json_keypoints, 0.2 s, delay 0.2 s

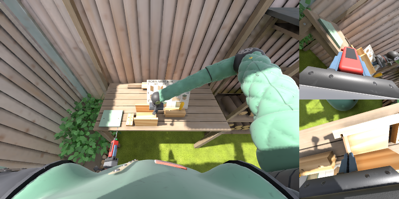R 585 -51 885, 4 0 -100, 1 100 0, 3. L 308 268 839, 100 1 1, 0 -71 71, 42. Base. Head 0 52. Camera 136 3 1644, 61 0 -79, 0 -100 0
{"right": {"points": [580.1, -50.9, 1005.2, 584.8, -62.6, 885.4, 585.0, -39.7, 885.3]}, "left": {"points": [188.2, 267.4, 837.5, 308.2, 246.3, 860.4, 308.3, 290.0, 816.6]}, "base": [0.0, 0.0, 0.000], "head": [0.000, 0.905]}

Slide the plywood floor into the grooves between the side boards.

{"right": {"points": [580.3, -50.8, 1000.2, 584.6, -61.4, 880.3, 584.9, -41.1, 880.3]}, "left": {"points": [187.6, 267.3, 837.7, 307.5, 249.7, 857.4, 307.7, 286.4, 820.7]}, "base": [0.0, -0.1, 0.000]}
